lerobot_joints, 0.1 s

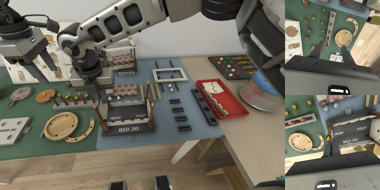R joints 115 -10 -117 81 -58 66 78, 391 106 123, 0 0 -100, -1 -100 0, 4. L joints 111 54 -101 98 -77 94 -47, 451 266 207, 0 0 -100, -100 1 0, 59. Torso joints 373. Base. Head -6 49. Camera 118 -9 444, 66 -7 -75, -11 -99 0
{"right_j1.pos": 114.5, "right_j2.pos": -10.2, "right_j3.pos": -117.2, "right_j4.pos": 80.6, "right_j5.pos": -58.3, "right_j6.pos": 65.9, "right_j7.pos": 78.3, "right_grip.pos": 3, "left_j1.pos": 110.9, "left_j2.pos": 53.7, "left_j3.pos": -101.2, "left_j4.pos": 98.3, "left_j5.pos": -77.0, "left_j6.pos": 94.0, "left_j7.pos": -46.6, "left_grip.pos": 53, "t1.pos": 373.2, "forward.pos": 0.0, "left.pos": 0.0, "turn_left.pos": 0.0, "pan.pos": -6.4, "tilt.pos": 48.7}

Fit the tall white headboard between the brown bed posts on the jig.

{"right_j1.pos": 114.3, "right_j2.pos": -10.3, "right_j3.pos": -117.4, "right_j4.pos": 80.5, "right_j5.pos": -58.5, "right_j6.pos": 65.6, "right_j7.pos": 78.4, "right_grip.pos": 0, "left_j1.pos": 110.9, "left_j2.pos": 53.7, "left_j3.pos": -101.2, "left_j4.pos": 98.3, "left_j5.pos": -77.0, "left_j6.pos": 94.0, "left_j7.pos": -46.6, "left_grip.pos": 53, "t1.pos": 373.2, "forward.pos": 0.0, "left.pos": 0.1, "turn_left.pos": 0.0, "pan.pos": -6.4, "tilt.pos": 48.7}
